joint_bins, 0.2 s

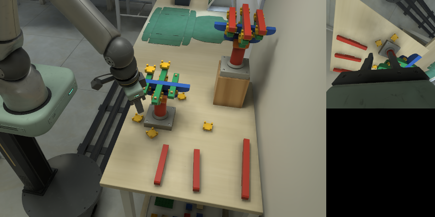R joints 9 14 1 123 19 42 -58, 459 -10 944, 10 21 -97, -59 80 12, 44. Torso joints 485. Base. Camera 658 -592 1524, -14 70 -70, 98 20 1

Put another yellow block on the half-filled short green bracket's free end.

147 140 143 142 157 96 68 103 128 128 128 128
